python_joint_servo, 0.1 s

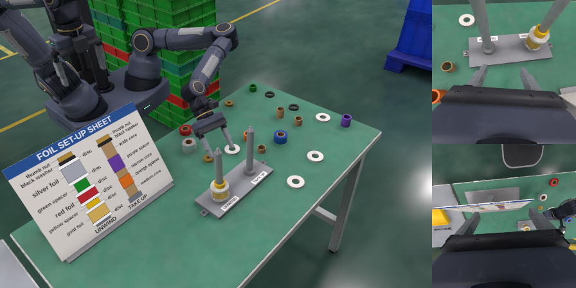R joints 5 2 21 83 -20 100 14, 371 -246 1215, 0 0 -100, 0 100 0, 110. L joints 25 74 60 99 50 -58 76, 617 38 881, 70 -16 -70, -22 -98 0, 74. Torso joints 514. Base. Camera 1282 -653 1699, -54 55 -64, 73 68 -4
right.servo_j([0.083, 0.032, 0.368, 1.450, -0.351, 1.752, 0.239])
right.gripper.move(0.110)
left.servo_j([0.428, 1.296, 1.051, 1.737, 0.869, -1.019, 1.321])
left.gripper.move(0.074)
torso.move(0.514)
base.move(0.000, 0.000, 0.000)

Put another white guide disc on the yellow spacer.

right.servo_j([0.081, 0.033, 0.369, 1.442, -0.353, 1.759, 0.240])
left.servo_j([0.536, 1.258, 1.056, 1.881, 0.818, -1.087, 1.421])
torso.move(0.512)
